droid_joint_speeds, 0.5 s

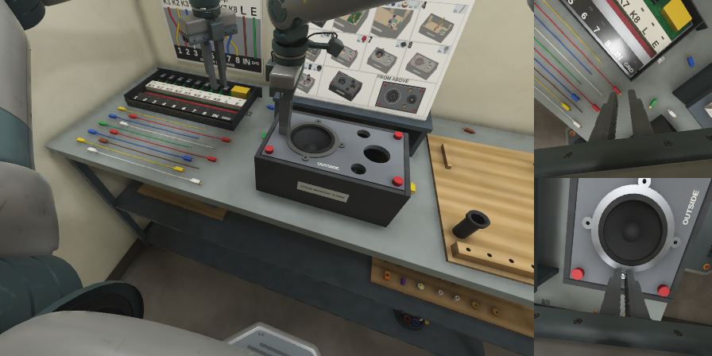R joints 121 -11 -123 73 -46 68 151, 594 152 947, 0 0 -100, -100 -7 0, 7. L joints 117 44 -119 78 111 -85 86, 684 379 979, 0 0 -100, 84 -54 0, 20. Torso joints 602. Base. Camera 128 29 1323, 60 22 -77, 34 -94 0

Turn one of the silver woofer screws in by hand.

[0.00, 0.00, 0.00, -0.01, 0.00, 0.01, 0.00, 0.83, 0.00, 0.00, 0.00, 0.00, 0.00, 0.00, 0.00, 0.85, 0.000, 0.000, 0.000, 0.000]
